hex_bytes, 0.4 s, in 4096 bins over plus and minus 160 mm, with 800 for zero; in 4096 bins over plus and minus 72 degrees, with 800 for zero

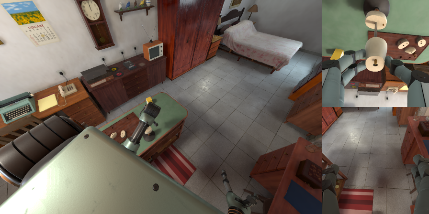R 375 662 29, 58 50 64, 73 3 -68, 126, tips 0 -75 146, 12 74 147, -12 74 147. L -119 662 405, -29 91 30, -72 0 -69, 27, tips 0 23 145, 12 -23 147, -12 -21 146. Base. Head 30 52. Camera 941, -1 78 62, 100 1 0

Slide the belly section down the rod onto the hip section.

8008008008008008000008008008008008008008008008008A27F79646D1801569E62800800800800800800800800800800800800800800
